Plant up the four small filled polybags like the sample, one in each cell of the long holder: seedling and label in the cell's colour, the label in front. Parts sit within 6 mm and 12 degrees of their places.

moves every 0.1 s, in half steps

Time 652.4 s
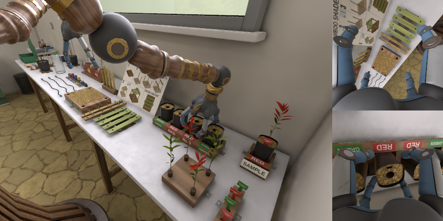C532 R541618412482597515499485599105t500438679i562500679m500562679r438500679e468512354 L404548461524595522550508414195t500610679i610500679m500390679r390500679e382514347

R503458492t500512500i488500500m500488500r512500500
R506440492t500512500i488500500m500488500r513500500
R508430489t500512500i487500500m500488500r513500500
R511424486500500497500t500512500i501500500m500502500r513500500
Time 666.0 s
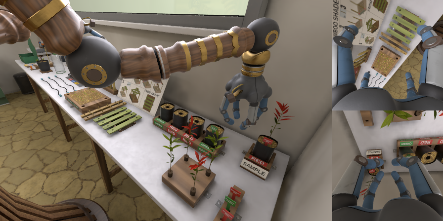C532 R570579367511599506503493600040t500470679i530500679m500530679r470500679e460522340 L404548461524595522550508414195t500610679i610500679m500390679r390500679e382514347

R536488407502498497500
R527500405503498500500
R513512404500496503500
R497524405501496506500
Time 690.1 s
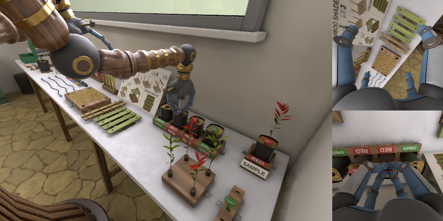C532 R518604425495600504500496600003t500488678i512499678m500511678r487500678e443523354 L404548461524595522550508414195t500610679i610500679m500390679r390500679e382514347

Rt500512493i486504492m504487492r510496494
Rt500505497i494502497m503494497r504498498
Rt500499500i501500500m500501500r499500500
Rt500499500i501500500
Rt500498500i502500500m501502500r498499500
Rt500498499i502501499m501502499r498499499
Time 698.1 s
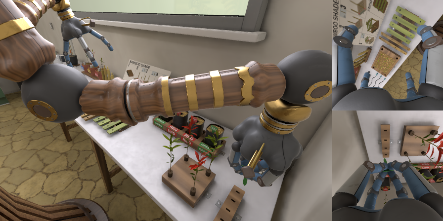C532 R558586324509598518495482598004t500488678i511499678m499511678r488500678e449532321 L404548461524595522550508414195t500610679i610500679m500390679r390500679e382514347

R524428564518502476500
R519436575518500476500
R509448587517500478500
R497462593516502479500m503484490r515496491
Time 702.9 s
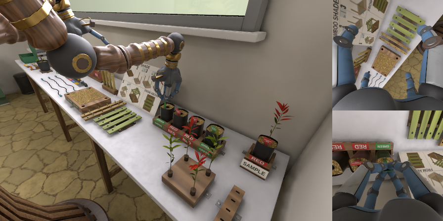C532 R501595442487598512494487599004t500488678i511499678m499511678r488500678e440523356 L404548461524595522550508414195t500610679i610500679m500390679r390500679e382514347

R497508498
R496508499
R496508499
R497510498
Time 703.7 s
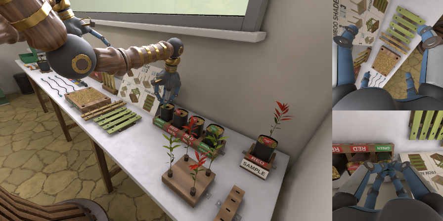C532 R500600442487598512495487599004t500488678i511499678m499511678r488500678e440524355 L404548461524595522550508414195t500610679i610500679m500390679r390500679e382514347

R497510498
R497510498501502498500
R497508498
R496508499
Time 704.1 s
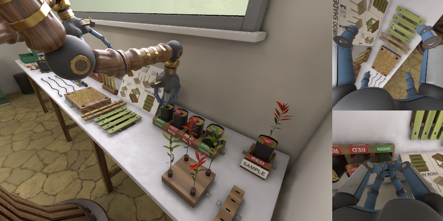C532 R500602441488598512496487599004t500488678i511499678m499511678r488500678e439524355 L404548461524595522550508414195t500610679i610500679m500390679r390500679e382514347

R497508500
R497510500
R497508500500502500500
hold
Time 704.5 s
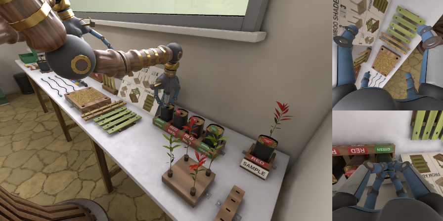C532 R500604442488598512497487599004t500488678i511499678m499511678r488500678e440524355 L404548461524595522550508414195t500610679i610500679m500390679r390500679e382514347

R498498499t499512493i485506491m506485491r514491491
R498498499
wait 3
R498500499
hold
hold
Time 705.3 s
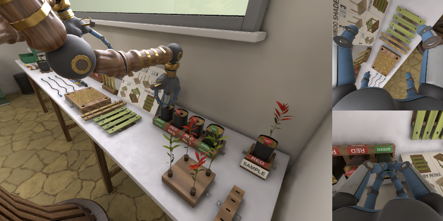C532 R500605442488598512497487599004t500488678i512499678m500511678r488500678e440524355 L404548461524595522550508414195t500610679i610500679m500390679r390500679e382514347

Rt499511493i487504492m504487492r513496492
Rt500505497i494502497m503494497r506496497
Rt500499500i501500500m500501500r500499500
Rt500499500r499500500
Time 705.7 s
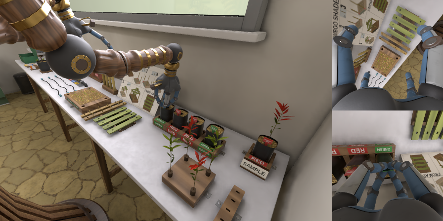C532 R500605442488598512497487599007t500486678i513498678m499513678r487500678e440524355 L404548461524595522550508414195t500610679i610500679m500390679r390500679e382514347

Rt500499500i502501500m500502500r498500500
Rt500498499i502501499m500502499r498499499
Rt500496499i504501499m501503499r497499499
Rt500491500i509501500m501509500r492499500
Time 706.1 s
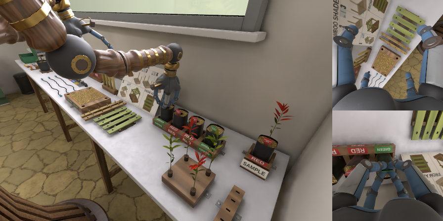C532 R500605442488598512497487599013t500483677i516499677m499515677r484500677e440524355 L404548461524595522550508414195t500610679i610500679m500390679r390500679e382514347

Ri508501501r492500501
Rt500496501m500506501r494500501
Ri502500501
hold
hold
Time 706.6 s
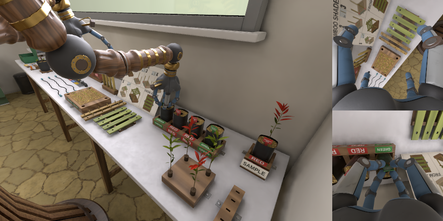C532 R500605442488598512497487599025t500477678i523500679m500522678r477500678e440524355 L404548461524595522550508414195t500610679i610500679m500390679r390500679e382514347

R498480499t500495500i505500500m500505500r495500500
R498458499t500493500i507500500m500508500r493500500
R502438491503502500500
R506428479505506496500m500504501e486510489
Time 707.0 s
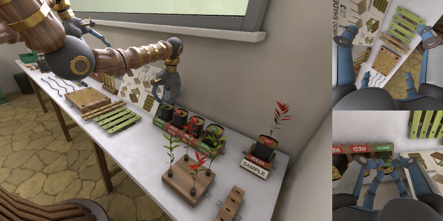C532 R501597441488598513497486599038t500471678i528500678m500528678r472500678e439525354 L404548462524595522550508414195t500610679i610500679m500390679r390500679e382514347

R516426457508512493500
R524430435512516491500
R531438423514518491500
R535446418514518491500
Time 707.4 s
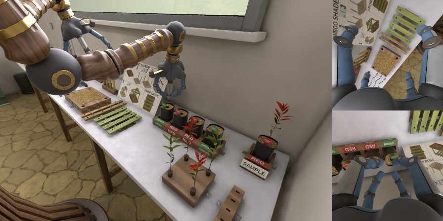C532 R506582429496597523507477597040t500470678i530500679m500530679r470500678e433531342 L404548461524595522550508414195t500610679i610500679m500390679r390500679e382514347

R534452415514518491500
R533454414516518492500
R528454413516518492500
R528456411517518491500
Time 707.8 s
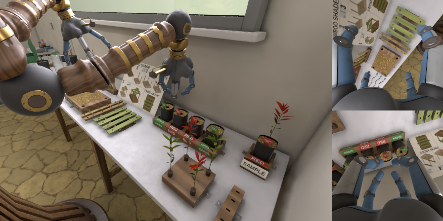C532 R514571411507594534518465592040t500470678i530500679m500530679r470500678e429536328 L404548461524595522550508414195t500610679i610500679m500390679r390500679e382514347

R525458408518518489500
R520458407521518489500
R514460405522518487500
R511464403522518487500
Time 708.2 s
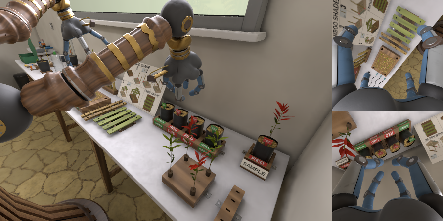C532 R519562392520587546526450583040t500470678i530500679m500530679r470500678e421539309 L404548461524595522550508414195t500610679i610500679m500390679r390500679e382514347

R502466401524518485500
R495470401525518484500
R485476403528516483500
R479480409528516483500
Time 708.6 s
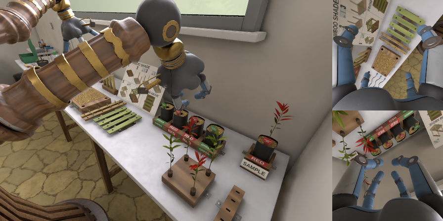C532 R520555371535574557529433569040t500470678i530500679m500530679r470500678e406537286 L404548461524595522550508414195t500610679i610500679m500390679r390500679e382514347

R470486414528514483500e405460387
R463492419528514483500e399450395
R458498423528514483500
R452502428528512483500
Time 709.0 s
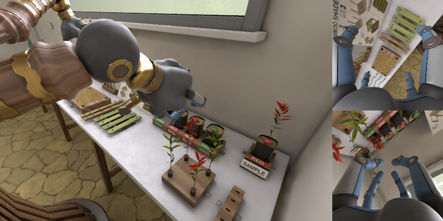C532 R513553354550557566527418551040t500470678i530500679m500530679r470500678e385527263 L404548461524595522550508414195t500610679i610500679m500390679r390500679e382514347

R448506433528510483500
R446510442527510485500
R450512447524508488500
R459514459520506490500
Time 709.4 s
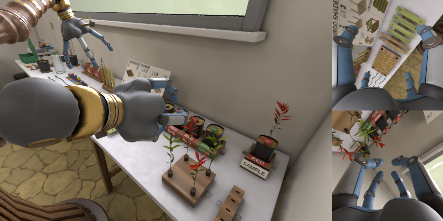C532 R502554341559539571521408533040t500470678i530500679m500530679r470500678e369511246 L404548461524595522550508414195t500610679i610500679m500390679r390500679e382514348

R467514467514506491500e485452451
R471514473512506494500e469474491
R468512476512504494500e450492530
R466510479513504492500
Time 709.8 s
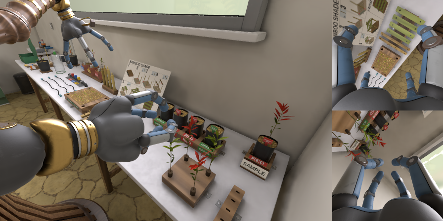C532 R496556335563528572517404523040t500470678i530500679m500530679r470500678e362504242 L404548461524595522550508414195t500610679i610500679m500390679r390500679e382514348

R465510481515502494500
R475506486509502494500
hold
hold
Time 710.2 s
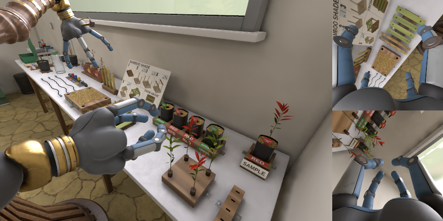C532 R491558332566521572514402516040t500470678i530500679m500530679r470500678e352506254 L404548462524594522550508414195t500610679i610500679m500390679r390500679e382514347

hold
hold
hold
hold
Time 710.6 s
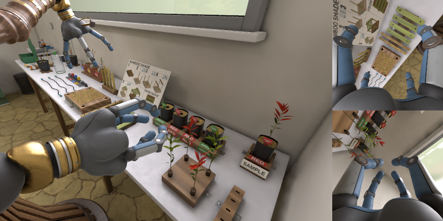C532 R492558332566521572514402516040t500470678i530500679m500530679r470500678e352506254 L404548461524595522550508414195t500610679i610500679m500390679r390500679e382514347

R495498504
R496498502
hold
hold
hold
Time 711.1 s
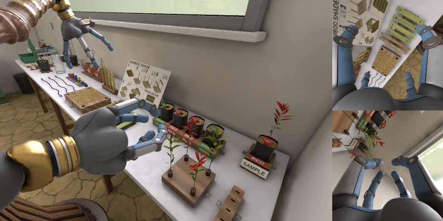C532 R492558332566521572514402516040t500470678i530500679m500530679r470500678e352506254 L404548461524595522550508414195t500610679i610500679m500390679r390500679e382514347

B501507500
B503522499
B505536498
B506544498
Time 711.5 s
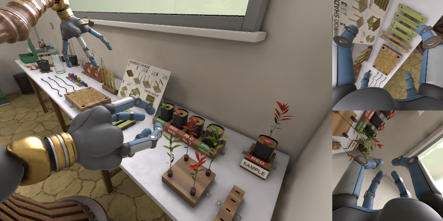C532 R487558337566521572514402516040t500470678i530500679m500530679r470500678e346505260 L400547466524594523549509413195t500610679i610500679m500390679r390500679e377514354

B506542499
B505532499
R506502492502500501500 B502515499
hold
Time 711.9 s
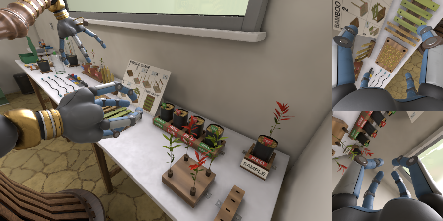C532 R475557351566521572514402517040t500470678i530500679m500530679r470500678e337505272 L388548481525595521549506413195t500610679i610500679m500390679r390500679e368514365

hold
hold
hold
hold
